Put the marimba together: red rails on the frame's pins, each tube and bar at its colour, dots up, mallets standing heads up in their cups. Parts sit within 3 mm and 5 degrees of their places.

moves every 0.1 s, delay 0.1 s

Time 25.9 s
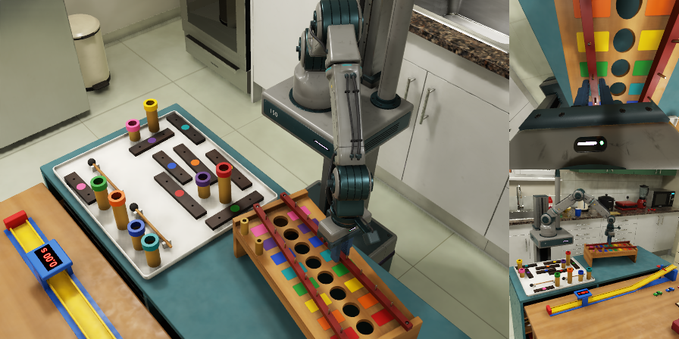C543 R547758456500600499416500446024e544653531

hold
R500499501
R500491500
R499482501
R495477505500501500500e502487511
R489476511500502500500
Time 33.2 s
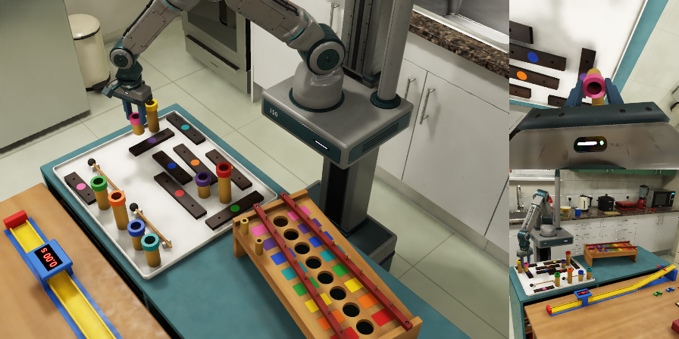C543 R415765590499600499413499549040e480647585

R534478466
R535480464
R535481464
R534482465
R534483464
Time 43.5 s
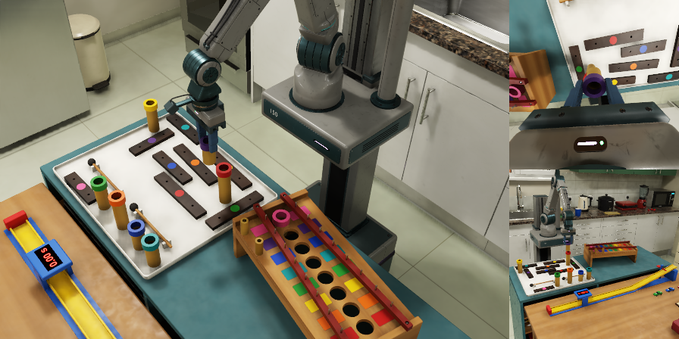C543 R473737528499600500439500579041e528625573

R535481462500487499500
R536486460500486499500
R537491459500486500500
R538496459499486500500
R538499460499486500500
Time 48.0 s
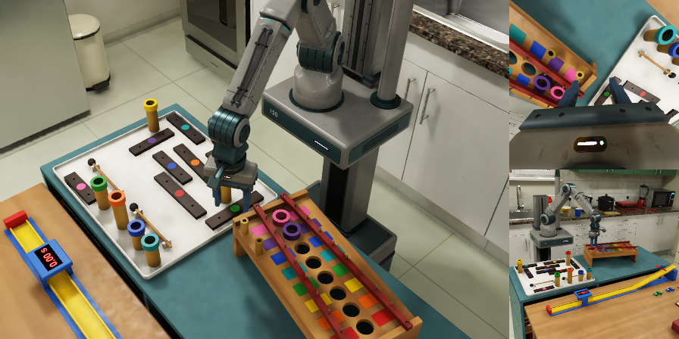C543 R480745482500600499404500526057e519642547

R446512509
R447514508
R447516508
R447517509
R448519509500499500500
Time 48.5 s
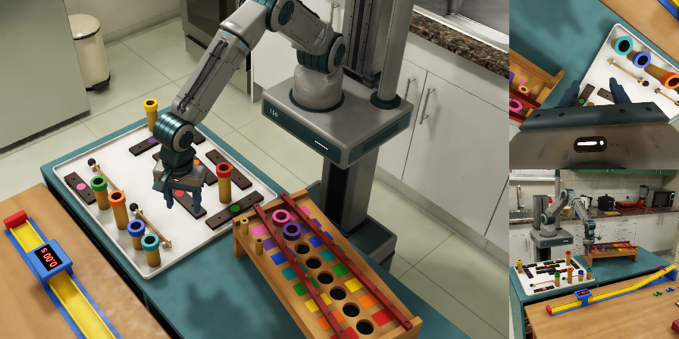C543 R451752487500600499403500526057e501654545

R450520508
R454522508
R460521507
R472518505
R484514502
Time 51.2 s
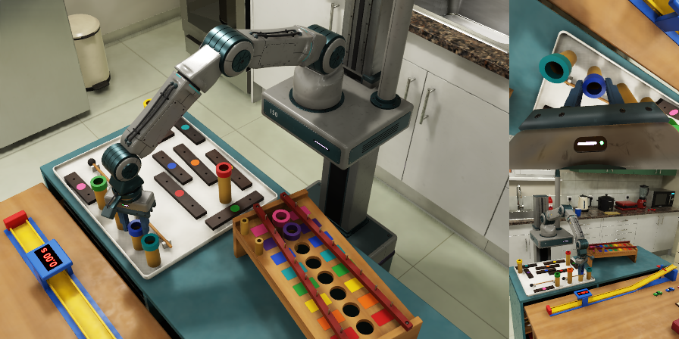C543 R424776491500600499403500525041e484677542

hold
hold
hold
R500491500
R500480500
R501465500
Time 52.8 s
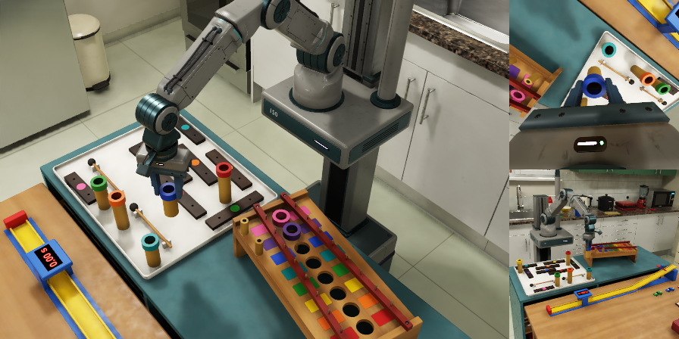C543 R455735484500600500403500522041e510646548

R547481487
R548483488501499499500
R550485488501498500500
R551488487500498500500
R551491487
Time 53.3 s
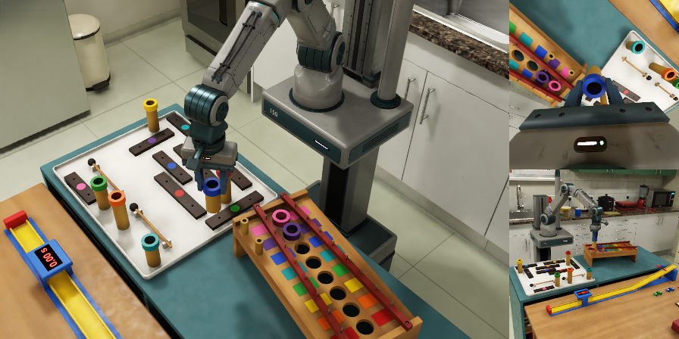C543 R481725477499600500402499519041e523638550

R551494487500499500500
R551497487500498500500
R551502487
R550508487500498499500
R547518488
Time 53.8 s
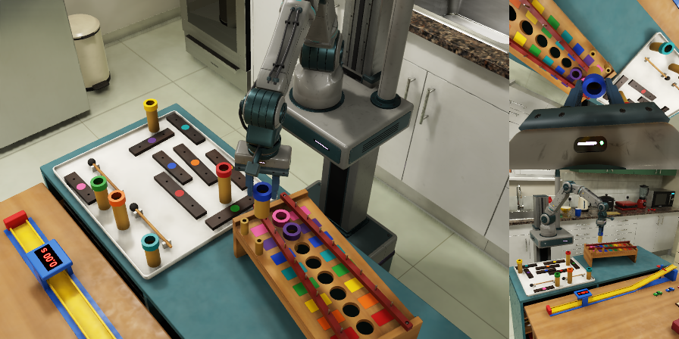C543 R509724470500600500401500517041e534637549

R542526489500499500500
R532533492500499500500
R521535496
R509530498
R503520499
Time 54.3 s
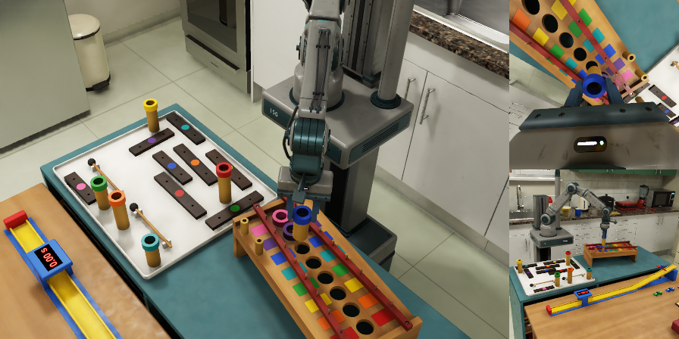C543 R527740465500600501401500515041e538642542

R501510500
hold
hold
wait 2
R499503501499500499500
R499506501
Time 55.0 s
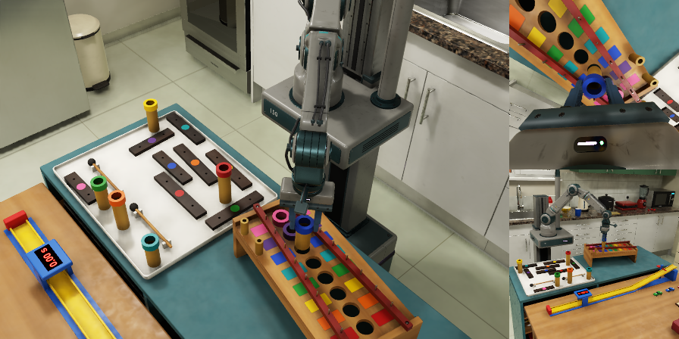C543 R527744465500600500401500515041e538642541

R500509500499500499500
R500511500
R500516501
R500522501e503509491
R500526500
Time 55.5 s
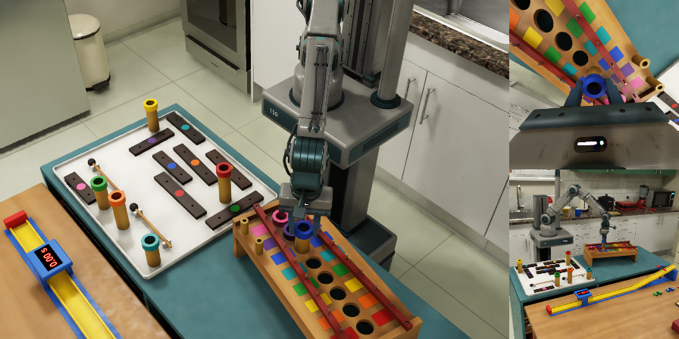C543 R527750465502600499401502515041e538645538

R500526500
R500521500
R500514500
R501507500
R500502501500500500510
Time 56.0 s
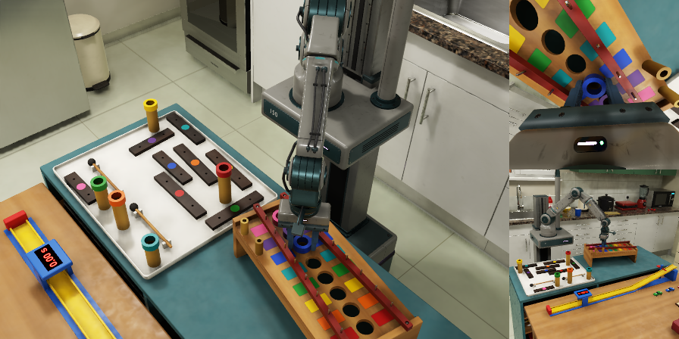C543 R527761465501600499401502515041e538649534

R500500501500500500507
hold
hold
R500498500
R500490500
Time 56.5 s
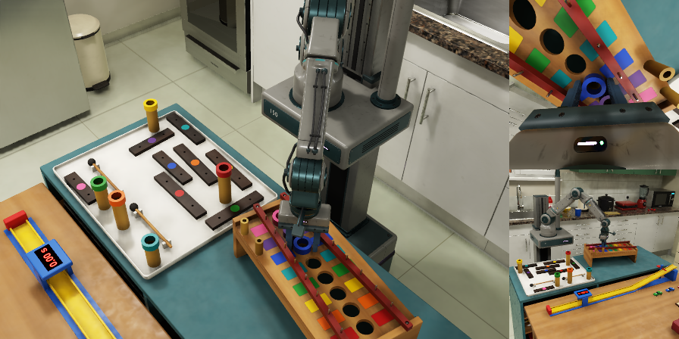C543 R527761465501600499401502515048e538649534

R498480500
R492469501
R482463502
R468467504500501500500
R456476506500502500509
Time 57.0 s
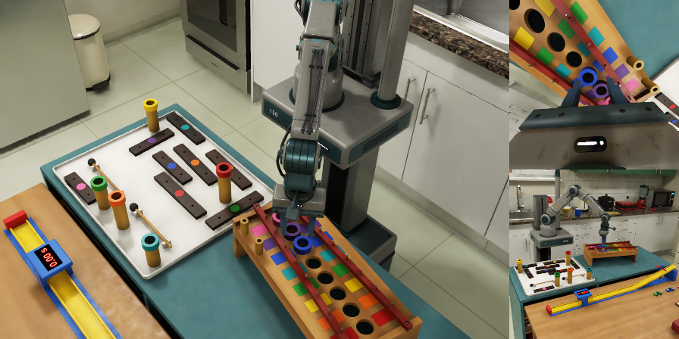C543 R519746466501600499401501515048e535643541

R450487507
R448494507501501500500
R447500508501502501500
R447504507500502501500
R447507508500502500500
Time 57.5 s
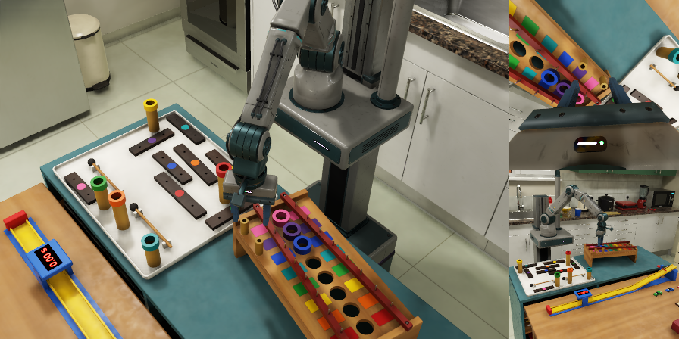C543 R491743470501600500402501518057e523645542

R448508507
R448511507500502500500
R449513507
R449515507500501501500
R449516507500502501500
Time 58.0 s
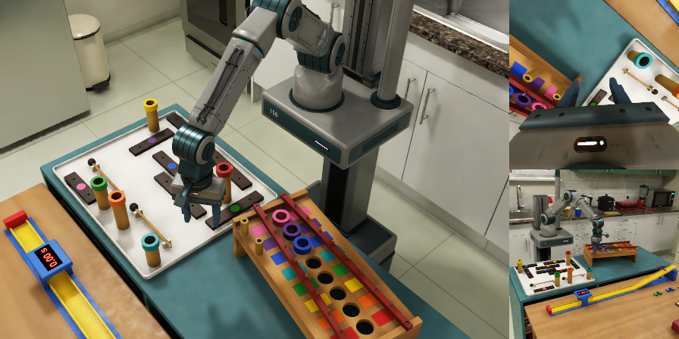C543 R463749474501600500402501521057e508654540

R450518507
R452519507500502500500
R456520506
R462520505500501501500
R474518504
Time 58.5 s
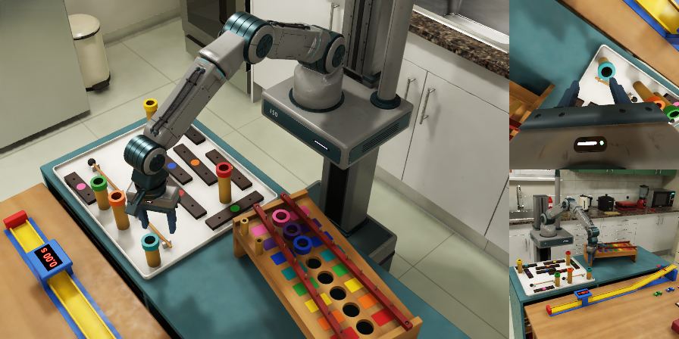C543 R439760477501600500403500524057e493669538

R486513502
R495507501
hold
R500500500
hold
R500501500
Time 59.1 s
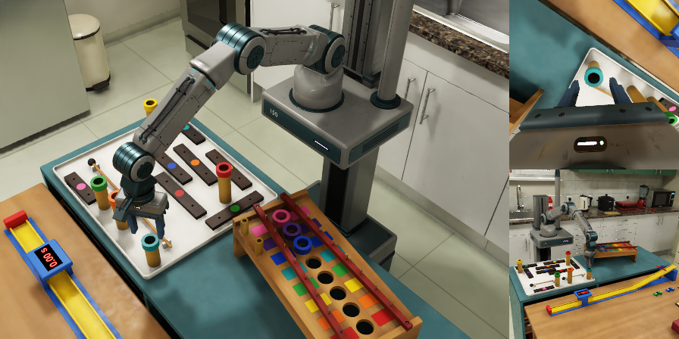C543 R435763478500600500403500524057e491673538

R500506500
R500513500
R500519500500500501500
R500520500
R501516500
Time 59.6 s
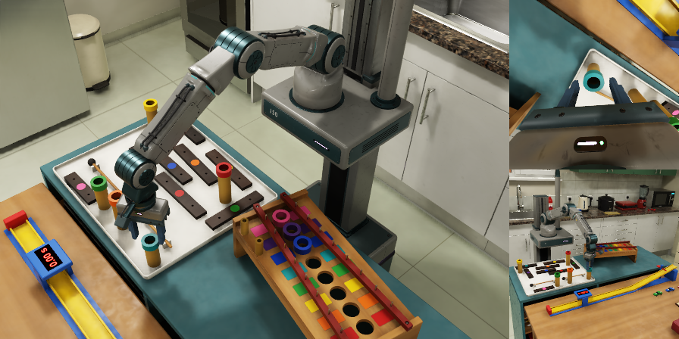C543 R435771478499600500403499524057e490676537

R500511500
R500505500
hold
R500500500
R500500500500500500460
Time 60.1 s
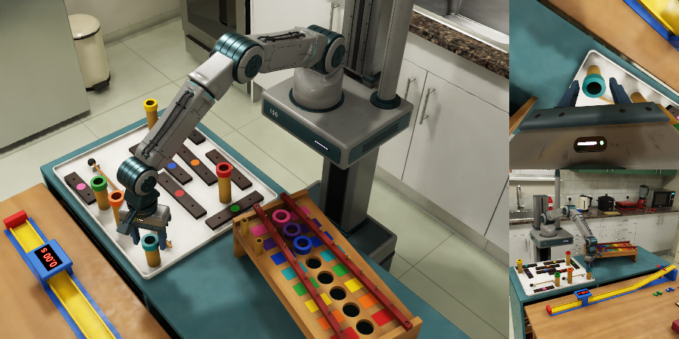C543 R435774478499600500403499524057e489677536

R500500500500500500460
R500500500500500500460
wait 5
R501491500
R503480500
R513468497
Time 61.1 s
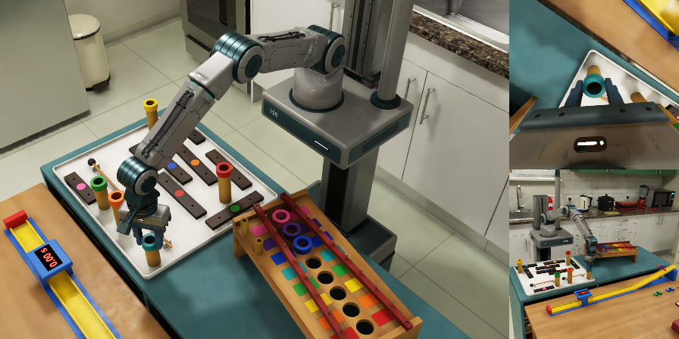C543 R435771478499600500403499524040e490675537

R524462494e521472501
R533461492500499500500
R538464492
R541466491501499499500
R543468490501498499500
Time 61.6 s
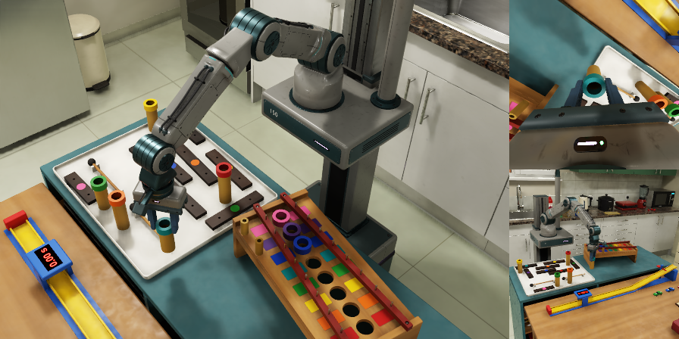C543 R451752474499600500403499523040e503659538

R544470489
R544472490500499500500
R545473490500499500500
R546474489500498500500
R547476488
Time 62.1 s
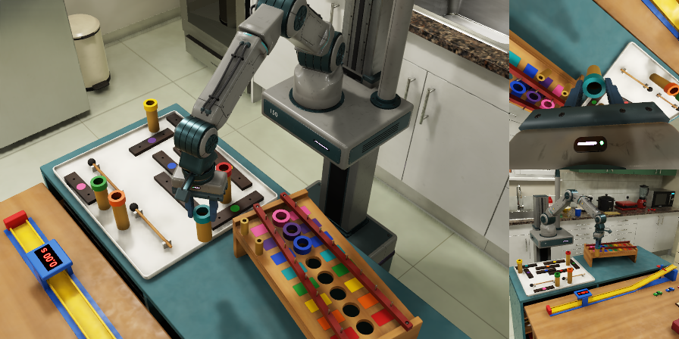C543 R475736468499600500402499521040e517648541

R548478489500499499500
R548479489500499499500
R549481488500498500500
R550484488500498500500
R551487488
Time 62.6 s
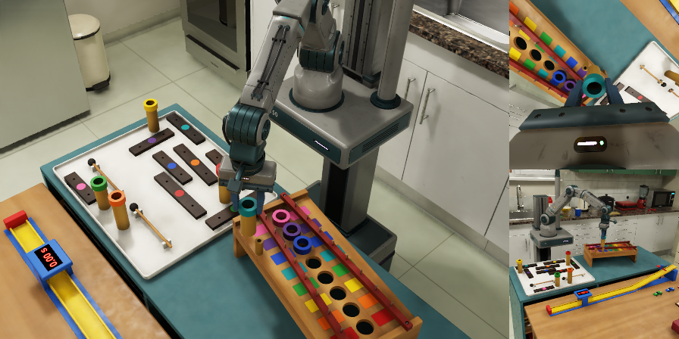C543 R501725462499600500402499518040e530643542

R551492488500499500500
R551499488500498500500
R547511489500498499500
R539522490
R525533494
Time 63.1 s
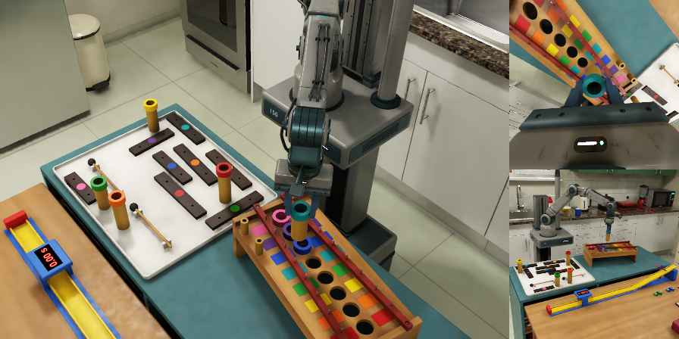C543 R528726456500600500401500515040e540644539

R512537498
R504531500499499500500
R500520500
R500510500500500500500
hold
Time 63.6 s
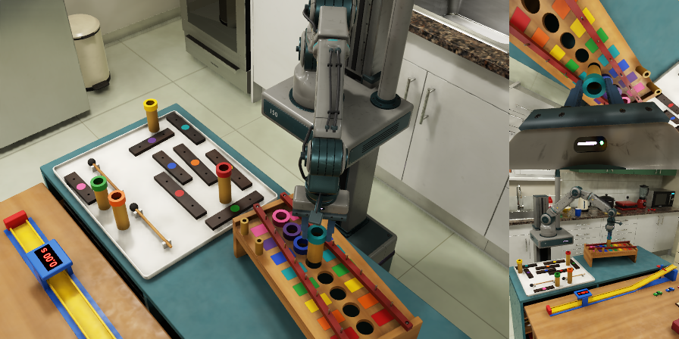C543 R533741455500600500401500514040e540648535

hold
hold
hold
R499503501
R499506501499500501500
R500509501
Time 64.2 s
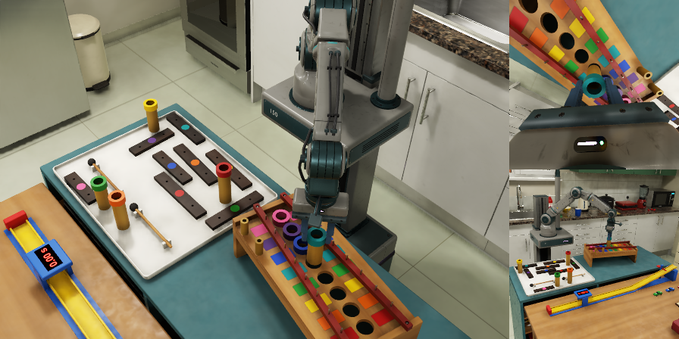C543 R533742455500600500401500515040e541648535

R500510500
R500514500e504505495
R499518500
R500522501
R500525500
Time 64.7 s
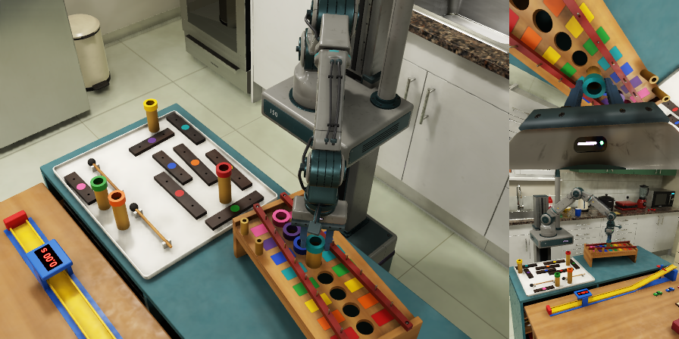C543 R533751455499600499401499515040e542651532

R500524500
R501521500
R500515500
R500510501
hold
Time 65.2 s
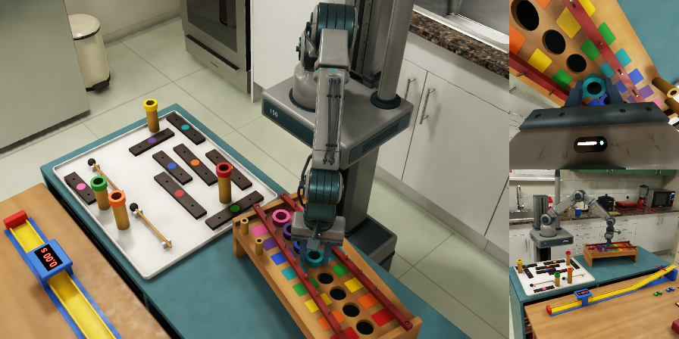C543 R533761455499600499401499515040e541655529

R500501500500500500513
hold
hold
R500499500
R500497500
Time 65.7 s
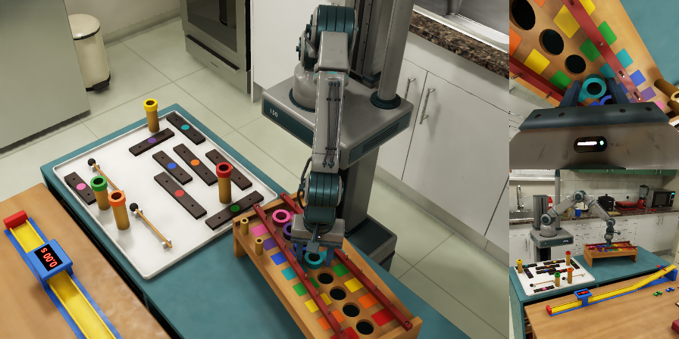C543 R533762455499600499401499515053e541656529

R500490500
R499480501
R491468505
R481462510500499500500
R469465516
